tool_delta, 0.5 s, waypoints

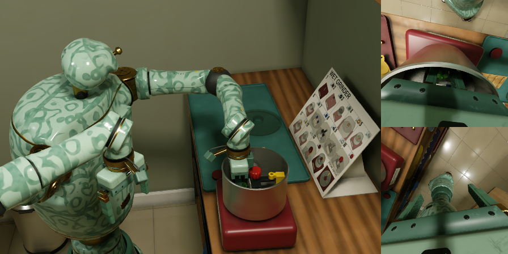R -195 763 800, 1 100 0, -60 0 -80, 110. L 87 928 1028, -1 100 0, -4 0 100, 27. Base. Camera 1091, -3 57 82, 100 6 0

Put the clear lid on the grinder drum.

R500500500 L500500477500500500510 B500500500
